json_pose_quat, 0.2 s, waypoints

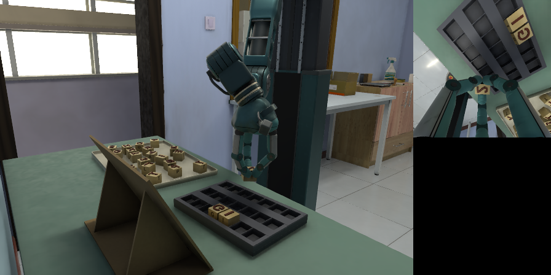R 434 220 81, 0 -1 -100, 33 -94 1, 18, tips 0 -9 153, 8 5 152, -29 17 153. Base. Camera 960 600 332, -69 -68 -27, -70 71 1
{"arm": {"position": [0.434, 0.220, 0.081], "rotation": [0.006, 0.986, 0.167, 0.000], "gripper": 0.018, "thumb": [0.000, -0.009, 0.153], "index": [0.008, 0.005, 0.152], "middle": [-0.029, 0.017, 0.153]}, "base": [0.000, 0.000, 0.000]}

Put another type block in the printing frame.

{"arm": {"position": [0.442, 0.272, 0.076], "rotation": [0.006, 0.941, 0.338, 0.002], "gripper": 0.003, "thumb": [0.000, -0.006, 0.151], "index": [0.004, 0.002, 0.150], "middle": [-0.016, 0.009, 0.149]}}
